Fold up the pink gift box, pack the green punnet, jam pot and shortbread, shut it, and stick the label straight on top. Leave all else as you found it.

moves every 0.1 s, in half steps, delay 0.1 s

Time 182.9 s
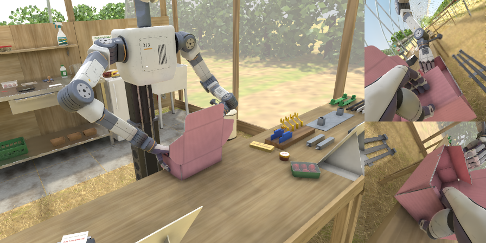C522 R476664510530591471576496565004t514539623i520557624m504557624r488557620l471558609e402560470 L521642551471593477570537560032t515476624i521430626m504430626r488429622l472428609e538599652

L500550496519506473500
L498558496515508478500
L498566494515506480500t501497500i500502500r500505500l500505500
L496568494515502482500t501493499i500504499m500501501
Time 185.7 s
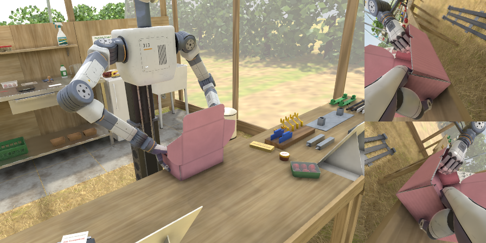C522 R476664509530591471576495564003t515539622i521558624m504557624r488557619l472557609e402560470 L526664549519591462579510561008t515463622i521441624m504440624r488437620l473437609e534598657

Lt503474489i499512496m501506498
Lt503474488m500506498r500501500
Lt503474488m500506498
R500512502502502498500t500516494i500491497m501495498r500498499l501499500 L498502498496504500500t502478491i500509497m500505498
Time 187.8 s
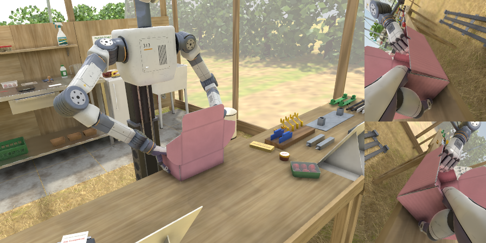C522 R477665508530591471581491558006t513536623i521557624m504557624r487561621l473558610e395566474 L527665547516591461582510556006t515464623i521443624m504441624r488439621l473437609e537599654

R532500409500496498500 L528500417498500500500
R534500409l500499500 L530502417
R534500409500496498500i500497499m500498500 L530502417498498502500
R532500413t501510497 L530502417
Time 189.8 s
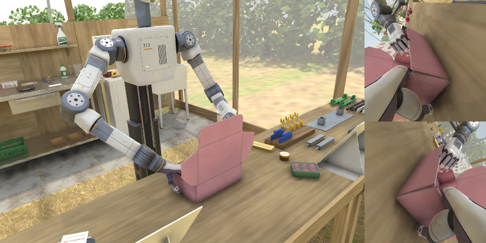C522 R491665470533590472579490560031t513524624i521570625m504570625r487573621l472573610e395572477 L540665511517590460581510558031t515476624i521431625m504430625r488429621l473425609e541606620

R496416508508498504500i500503500 L502416500506502506500i500497500r499497500e522488501
R490396512514498510500 L504398500514502510500
R472402511518502514500 L514400512518498514500i500499500
R444422498518514512500 L531420539516488514500
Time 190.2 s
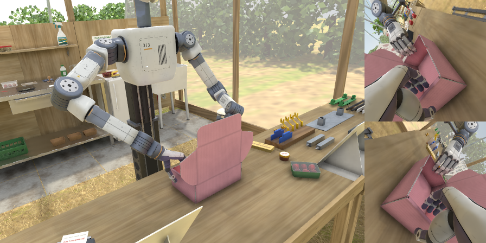C522 R490648472529593478579489560041t515519624i521575625m504575625r487576621l472578609e394558471 L540648511513593466581510558041t515481624i521426625m504425625r487424621l473423609e545603620

R418442484516524510500l500499500 L546442569514476514500
R403452479516528508500 L550454583512470512500
R401452475516530508500 L552454585512470512500
R403456475516530510500 L554456583512470512500
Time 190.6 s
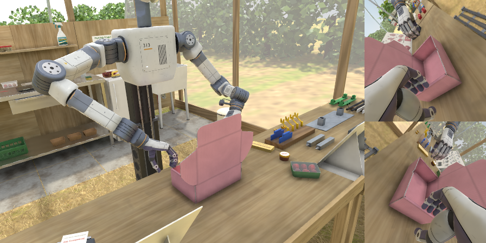C522 R473636469520597485589489545041t515518624i521575625m504575625r487576621l472578609e382542471 L549636525509597477569511571042t515482624i521425625m504425625r487424621l473423609e552598629

R405456473514532510500e413462542 L558456582512470512500e516462576
R405456473514532508500e409478555 L558458582512468512500e512460574
R415462476512526508500e421488554 L548464571512474510500
R450478487508514504500e455494533 L525478541508484506500
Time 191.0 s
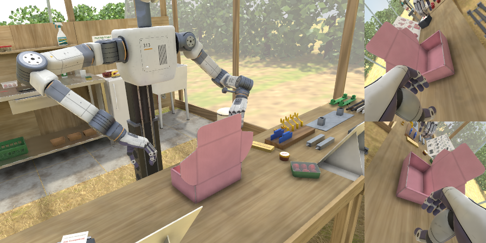C522 R453627464512599491597490523041t515518624i521575625m504575625r487576621l472577609e364535479 L560627542504599486551510585042t515482624i521425625m504425625r487424621l473423609e555590645

Re486498510
L502502498500500500500
R504502496500500502500
hold
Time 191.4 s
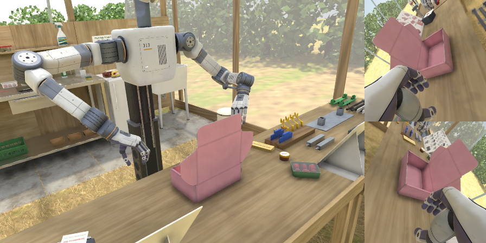C522 R449625463511599493598491519041t515518624i521575625m504575625r487576621l472577609e358534483 L562625545503599488548509587042t515482624i521425625m504425625r487424621l473423609e556587650

hold
R498500502
hold
L502502498
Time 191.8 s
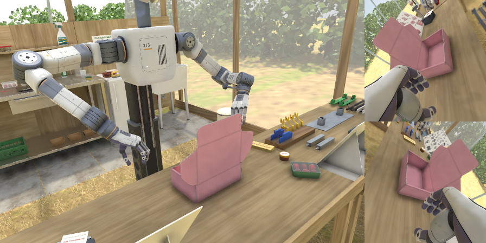C522 R449625463510599493598491519041t515518624i521575625m504575625r487576621l472577609e358534483 L562625546504599488548509587042t515482624i521425625m504425625r487424621l473423609e556587650

R500502496
hold
hold
hold
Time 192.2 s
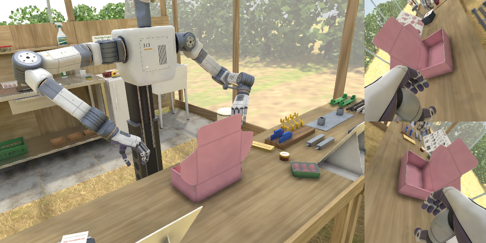C522 R449625463510599493598491519041t515518624i521575625m504575625r487576621l472577609e358534483 L562625545503599488548509587042t515482624i521425625m504425625r487424621l473423609e556587650

hold
hold
Rt500498501i500503501m500501501
Rt500490502i501511502m500508502r500490496l501496500
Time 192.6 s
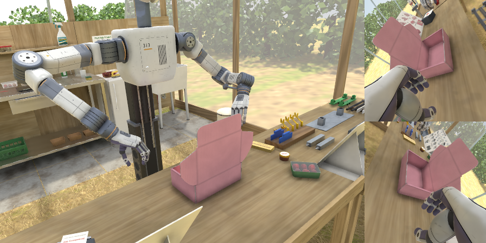C522 R449625463510599493598491519042t515518624i521575625m504575625r487576621l472577609e358534483 L562625545503599488548509587042t515482624i521425625m504425625r487424621l473423609e556587650

Rt500479501i502523501m501519502r501474483l504478493
Rt500476499i502524499m502526500r502468463l506464476
Rt500480497m502522498r503477452l505469459
Ri501508497r502491469l502485462
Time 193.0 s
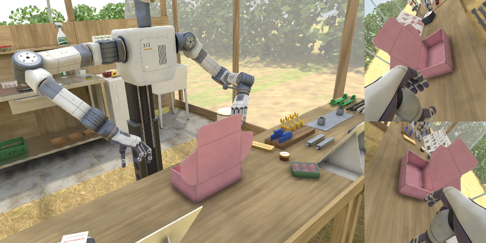C522 R449625463510599493598491519089t515495625i523601626m505598627r489544592l478546593e358534483 L562625545503599488548509587042t515482624i521425625m504425625r487424621l473423609e556587650

Rl500498479
Rr500500498l500501491
Rr500500496l500501496
hold
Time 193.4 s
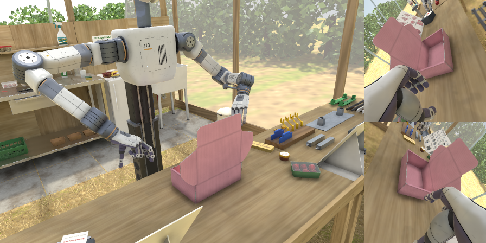C522 R449625463510599493598491519096t515488623i524602626m506606625r490540570l478539562e358534483 L562625545503599488548509587042t515482624i521425625m504425625r487424621l473423609e556587650

hold
Lt500502501i500497501m500499500
Lt500510502i500488502m500492501r501510496l500504500
Lt500521501i501477501m501482502r501526482l502519494
Lt501525498i502476498m502474500r502532462l506537475
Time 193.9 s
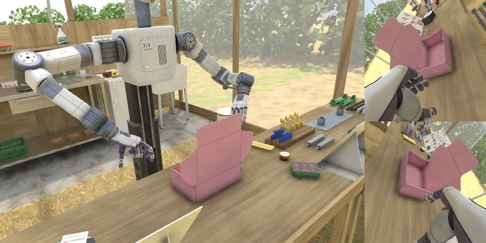C522 R449625463510599493598491519096t515488623i524602626m506606625r490540567l478539560e358534483 L562625545503599488548509587049t515485625i521420627m504423626r487427620l473423609e556587650

Lt501520497i502484497m502478498r502523452l505532459
Li501493498m501487498r502509469l503515460
Li501495498r501501488l501503480
Lr500500498
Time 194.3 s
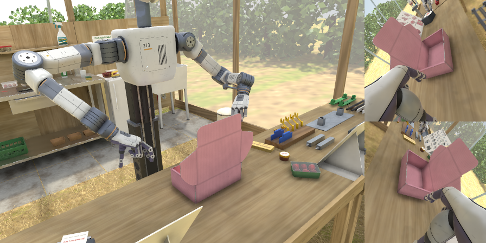C522 R449625463510599493598491519096t515488623i524602626m506606625r490540567l478539560e358534483 L562625545503599488548509587096t515511623i523397625m506395625r490460571l479462568e556587650

Lr500499496l500499497
hold
Lr500500498l500499497
Lr500500499 B500503495
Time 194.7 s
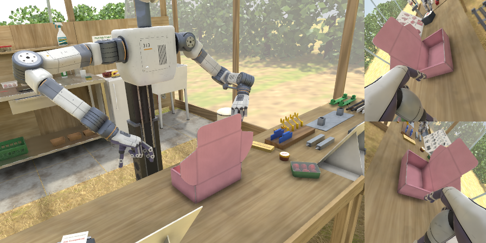C522 R449625463510599493598491519096t515488623i524602626m506606625r490540567l478539560e358534483 L562625545503599488548509587096t515512623i524398626m506394625r490460567l479461561e556587650

B500510482
B500519465
B499527450
B498533439
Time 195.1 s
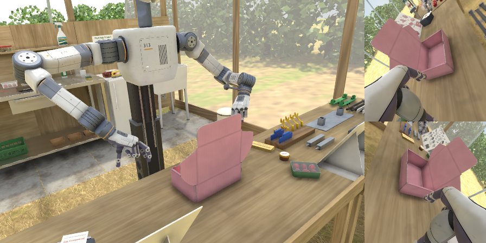C522 R445626465510599493599491514096t515488623i524602626m506606625r490540567l478539560e356534490 L562625542503599488552509585096t515512623i524398626m506394625r490460566l479461560e562587646

B497537432
B495538429
B492536431
B491533437
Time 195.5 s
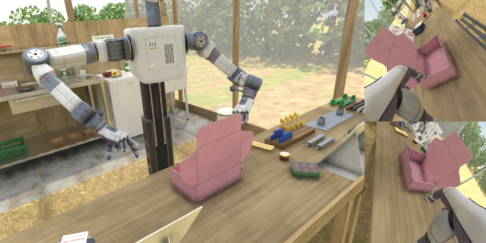C522 R432625477508599491600491495096t515488623i524602626m506606625r490540567l478539560e348534519 L561625530500599488568509573096t515512623i524398626m506394625r490460566l479461560e581587633

B492528446
B493520460
B495511475
hold
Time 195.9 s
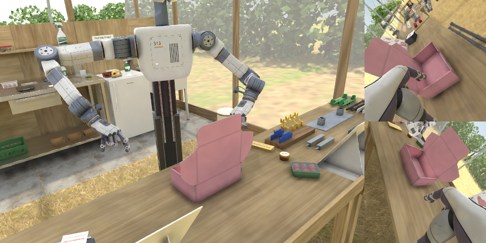C522 R421625492507599489597491479096t515488623i524602626m506606625r490540567l478539560e346534547 L558625523498599488579509561096t515512623i524398626m506394625r490460566l479461560e593587621

hold
hold
hold
hold
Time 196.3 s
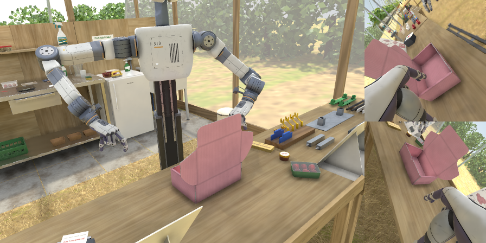C522 R419625493507599490597491477096t515488623i524602626m506606625r490540567l478539560e345534549 L556625522498599488580509560096t515512623i524398626m506394625r490460566l479461560e594587619

hold
hold
hold
R498506498 L498504498
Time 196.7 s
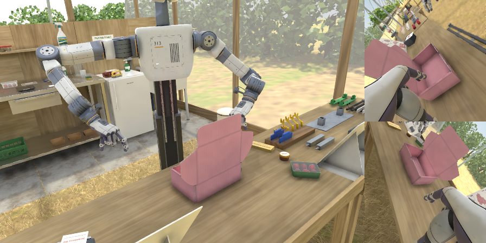C522 R420625493506599490597491478096t515488623i524602626m506606625r490540567l478539560e345534549 L557625522498599488580509560096t515512623i524398626m506394625r490460566l479461560e594587619

R500518500e500518500 L500518500e500518500
R502534500e500536500 L502536500e500536500
R502546502e500546500 L502546500e500546500
R500544500e500544502 L500542500e500544500
